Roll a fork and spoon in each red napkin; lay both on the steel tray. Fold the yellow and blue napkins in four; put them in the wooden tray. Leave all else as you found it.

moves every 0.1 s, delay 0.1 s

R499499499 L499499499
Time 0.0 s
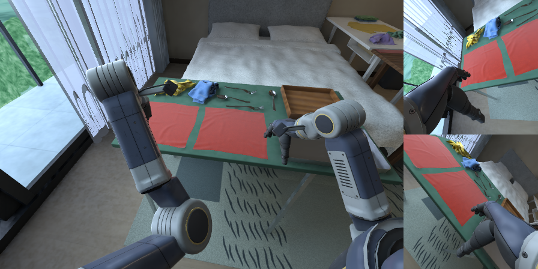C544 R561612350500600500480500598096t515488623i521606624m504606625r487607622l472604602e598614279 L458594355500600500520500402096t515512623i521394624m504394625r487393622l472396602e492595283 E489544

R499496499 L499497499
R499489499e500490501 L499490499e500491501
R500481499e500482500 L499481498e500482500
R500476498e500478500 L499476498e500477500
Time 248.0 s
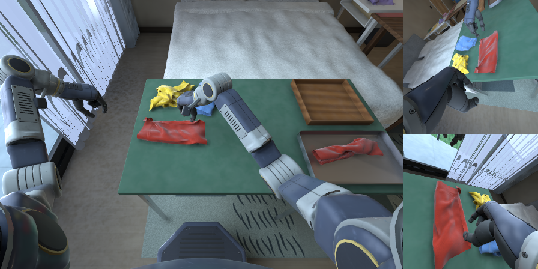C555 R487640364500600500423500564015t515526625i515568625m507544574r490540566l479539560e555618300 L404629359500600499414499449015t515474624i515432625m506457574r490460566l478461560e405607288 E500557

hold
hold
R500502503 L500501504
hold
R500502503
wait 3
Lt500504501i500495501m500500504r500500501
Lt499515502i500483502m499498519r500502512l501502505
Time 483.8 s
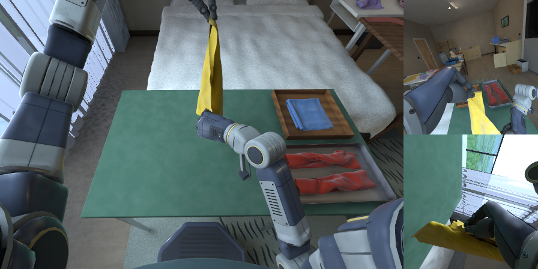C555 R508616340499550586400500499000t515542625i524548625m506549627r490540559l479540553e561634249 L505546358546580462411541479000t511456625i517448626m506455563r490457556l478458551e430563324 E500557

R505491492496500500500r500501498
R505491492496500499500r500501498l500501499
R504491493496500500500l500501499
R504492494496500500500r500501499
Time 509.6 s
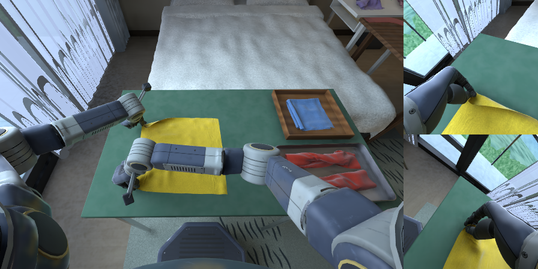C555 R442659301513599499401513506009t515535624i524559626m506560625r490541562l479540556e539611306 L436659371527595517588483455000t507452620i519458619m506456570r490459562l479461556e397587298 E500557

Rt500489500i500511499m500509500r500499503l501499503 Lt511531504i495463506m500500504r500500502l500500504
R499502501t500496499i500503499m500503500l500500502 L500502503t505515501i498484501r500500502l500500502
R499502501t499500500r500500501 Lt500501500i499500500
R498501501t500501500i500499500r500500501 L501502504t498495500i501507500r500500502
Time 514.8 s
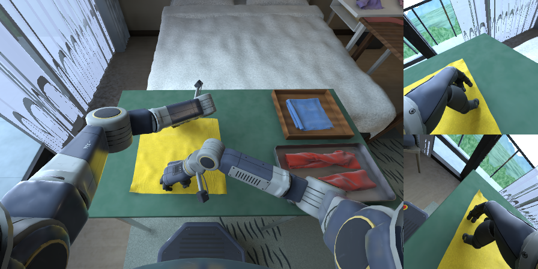C555 R479662302500600500400500495035t515522624i524572625m506572625r490540566l478539560e577623286 L475662378501594534600501495021t515478624i516428625m506456574r490459565l479461560e446593319 E500557

hold
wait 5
R499504502 L502504503
R499505502 L502505503
R500506501 L502506503
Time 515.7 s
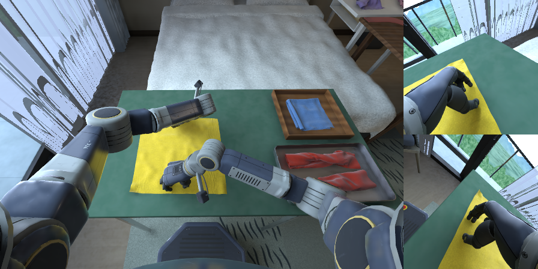C555 R479663302499600500400499495035t515522624i524572625m506572625r490540566l478539560e577623286 L475662378501594534600501495021t515478624i516428625m506456574r490459565l479461560e446593319 E500557

R500506501 L501507504
R500506502 L502507504
L502507503
hold
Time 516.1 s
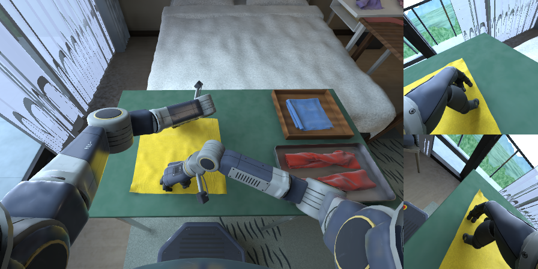C555 R479663302499600500400499495035t514522624i524572625m506572625r490540566l478539560e577623286 L475663379501594534600500495020t516477624i516428625m506456574r490459565l479461560e446594319 E500557

Rt501500501 Lt499501500
R500506502i500500501
hold
Lt498502501i499500500
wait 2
Rt502500500
hold
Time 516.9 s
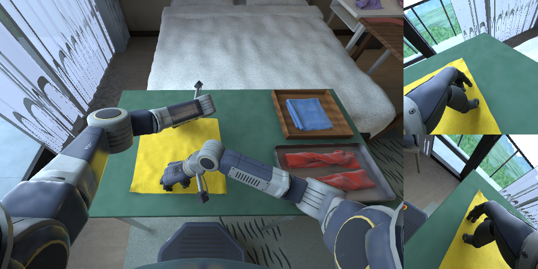C555 R479663302499600500400499495035t515522625i524572626m506572625r490540566l478539560e577623287 L475663379501594534600500495021t515477625i515428625m506456574r490459565l479461560e446594319 E500557

Rt501506500i500493500m500496501 Lt499496500i500505500
Lt499495500
R500506502i500493499m500495500 L501506503t500495500i500505500
Rt500506500i500493500m500494500 Lt499494500i500505500
Ri500494500m500494500 Lt499494500i500505500
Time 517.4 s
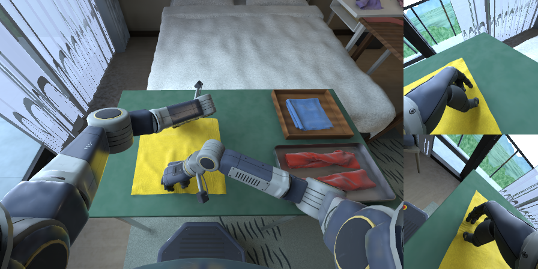C555 R479663302499600500400499495023t515527625i524564626m506566626r490540566l478539560e577623287 L475663379502594534600500495015t516475625i515433625m506456574r490459565l479461560e446594319 E500557

Rt500506500i500494500m500494500 Lt499494500i500505500
Rt500506499i500493499m500494499 Lt499493499i500506500
Rt500506500i500493500m500494500 Lt499492499i501505500
Rt500506500i500494500m500495500 Lt499493499i501506500
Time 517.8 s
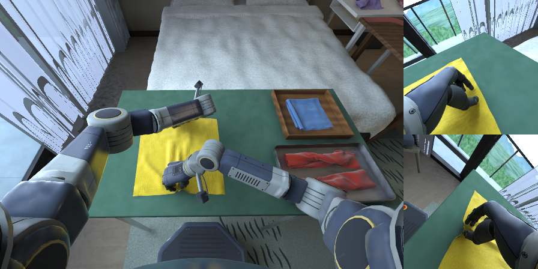C555 R479663302499600500400499495009t515533624i524556626m506559625r490540566l478539560e577623286 L475663379502594534600500495006t516469625i516440626m506456574r490459565l479461560e446594319 E500557

Rt500505500i500494500m500495500 Lt499494500i501506500
Rt500506500i500493499m500494500 Lt498495500i500506500
Rt500507499 Lt498494500i500506500
Rt500503499m500494499 Lt498493499i501506499
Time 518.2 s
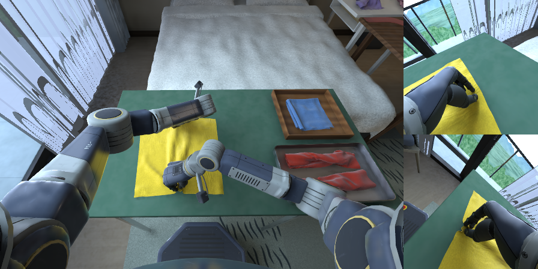C555 R479663302499600500400499495001t514536625i525550626m506553626r490540566l478539560e577623286 L475663379501594534600500495000t517465625i516446626m506456574r490459565l479461560e446594319 E500557

R499506502t501502499m500494500 Lt498492499i501506498
Rt502512497i498495499m499496498r500500499l501500499 L500507504t499492499
Rt503520494i497493497m499494496r500500497l501500497 Lt499492499
Rt504526491i496490496m499492494 Lt499492499
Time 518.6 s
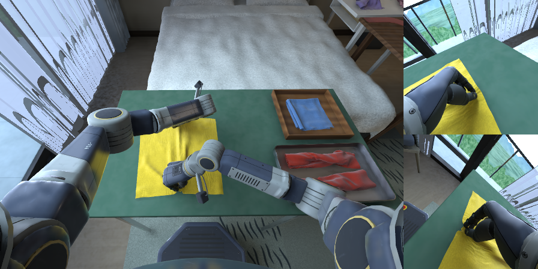C555 R479663302499600500400499495000t513538625i523546624m506551626r490540565l479539558e577623287 L475663379501594534600500495000t516461626i517449625m506456574r490459565l479461560e446594319 E500557

Rr500500497l501500497 L500506503
Rr500500497l501500498
R500506502m498489494l501500498
Rr500500497l500500498 L500507503t500488497
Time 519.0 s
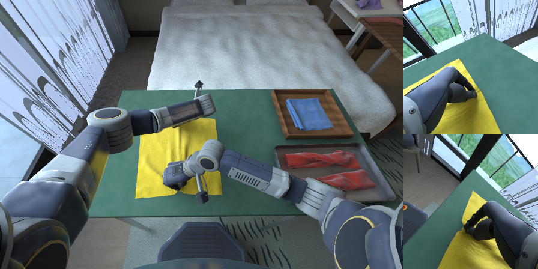C555 R479663302499600500400499495000t513540625i522543623m506552626r490540561l479539555e577623286 L475663379501594534600500495000t516459626i517448626m506456574r490459565l479461560e446594319 E500557

Rl500500498 Lt500481494i502512495m500500497r500500498l500500498
Rr500501497l500500498 Lt501474490i503519491r500500497l501500497
Rl500501498 Lt501474490i504521491m500500497
Rr500501498 Lm500500497r500500497l501499497
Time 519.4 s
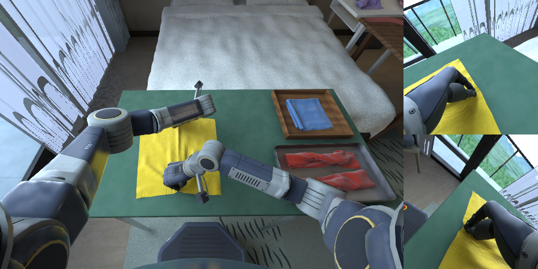C555 R479663302499600500400499495000t513541624i522543623m504551625r490541558l479540553e577623286 L475663379501594534600500495000t516456625i518447626m506456571r491460563l479461557e446594319 E500557

Rr500501498l500501499 Li502522490m500500497r500500497
Rl500501499 L501506503m500500497l500500498
Rr500501499 Lm500500497r499500497l500500498
Rr499501499l500501499 Lm500500497l500500498
Rr499502499 L501507503m500500497r500499497l500499498
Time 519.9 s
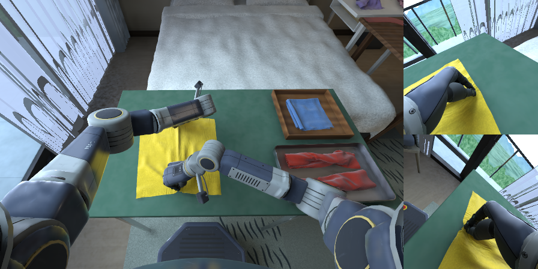C555 R479663302499600500400499495000t513541624i522543623m504551625r490542556l478542551e577623286 L475663379501594534600501495000t516455625i517446626m506455567r490460558l479460553e446594319 E500557

Lm500500497r500499498l500499498
Lm500500497
Lm500500497r500499499l500499499
Ll500499499
Lr500499499
Lr499499499
hold
L501506503
hold
R500506503 L501507503
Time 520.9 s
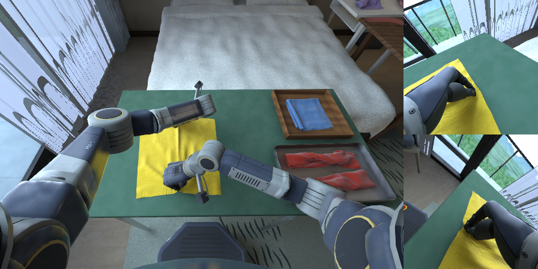C555 R479663302499600500400499495000t513541624i522543623m504551625r490543556l478542551e577623286 L475663379501594534600501495000t516455625i517446626m506455564r490457556l478458551e446594319 E500557

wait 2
R499504503 L501505503
R500502503 L501503503
R500499502 L501499503
R500495502 L501495503
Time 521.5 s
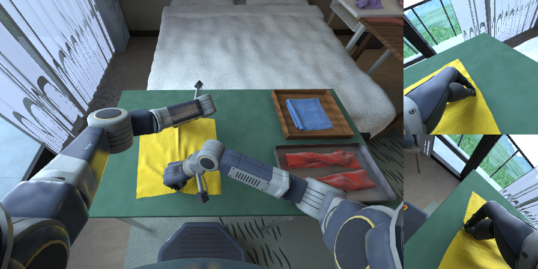C556 R479662302500600500400499495000t513542624i523544623m504551625r490543556l478542551e577623286 L475662378501594534600500495000t515455625i517446626m506455564r490457556l478458551e446593318 E500557

R499492501 L501492503t502479491i503520491r500499500
R499490501 L501491502t502477490i503522490
R500490502 L502491502500501500500
R500490502 L501491503t500501499i500502499m500501502r500501502l501501502
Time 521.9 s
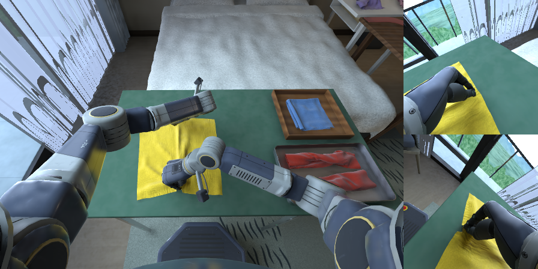C555 R479657302499600500400499495000t513542624i523544623m504551625r490543556l478542551e577622288 L475657378501594534600501495000t515455625i517446626m506455563r490457556l478458551e444592319 E500557

R499491502 L501492504m500501506r500502505l501502504
R499493502 L501494503m500501507r500502507l501502506
R500496502 L502496503t502486495i503515495m500499499r500499500l500499500
R500498501 L502498503t501494498i501506498m500500497r500499497l500499498
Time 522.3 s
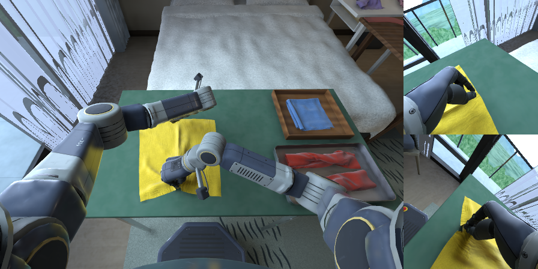C555 R479653302499600500400499495000t513542624i523544623m504551625r490543556l478542551e577621289 L475653378501594534600501495000t515458625i517447626m506456568r490459561l479460556e442590320 E500557

Lr500499497
R499501502 Lm501500500
Li501505499m500500501r500501501l501500501
Lm500500502r500501502
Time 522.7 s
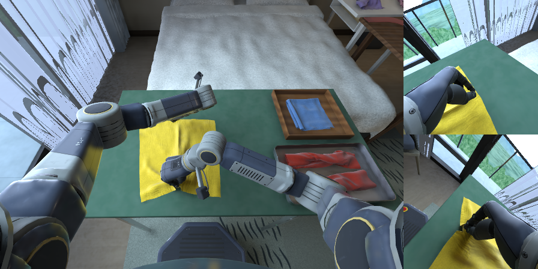C555 R479653302499600500400499495000t513542624i523544623m504551625r490543556l478542551e577621290 L475653378501594534600501495000t515458625i517447626m507456566r490458558l478459553e442590320 E500557

hold
Lt501495498i500504498
Lt500502500i499495501m500501505
Lt500519503i499478503m499499524r500500501l501500501
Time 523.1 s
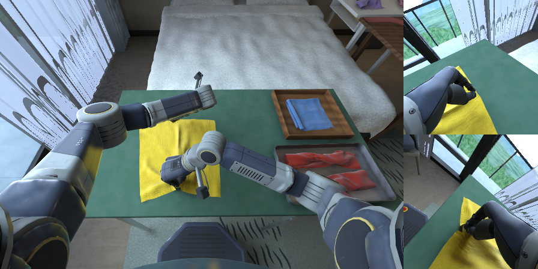C555 R479653302499600500400499495000t513542624i523544623m504551625r490543556l478542551e577621290 L475653378501594534600501495000t515459624i517446626m506457569r490459560l479459554e442590320 E500557

Lt498539502i503462502m498480546r500500502l500500502
Lt500547498i505460498m500448549r500501505l501502503
Lt501536495i506469495m501441531r500501505l501502503
Lt501520496i505483496r500501503l500501503
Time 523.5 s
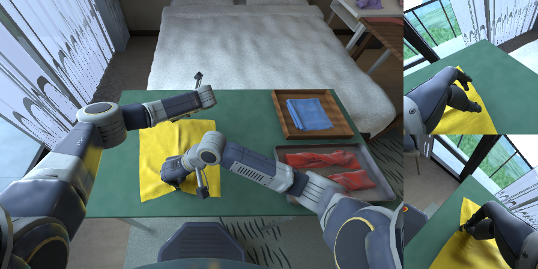C555 R479653302499600500400499495000t513542624i523544623m504551625r490543556l478542551e577621290 L475653378501594534600501495081t514504625i521405627m505413625r490460565l479461557e442590320 E500557

Li503489497m501482501r500500502
Lm500493500
Lm500497500
Lt500496501i500505501m500504500
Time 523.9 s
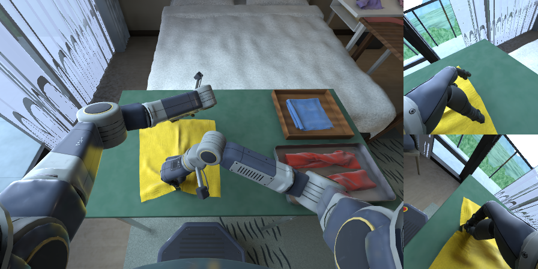C555 R479653302499600500400499495000t513542624i523544623m504551625r490543556l478542551e577621290 L475653378501594534600501495096t515512623i523394624m506394625r490460566l479461559e442590320 E500557

R500504502 L501503502499500500500t500488502i500512501m500512500
R500506502500499500500 L501504502497499500500t500484501i500513501m500512500
R499507503 L502505502496499500500t500487500i500511500m500512500
R499508503 L502505502495499500500t500490500i500511500m500512500
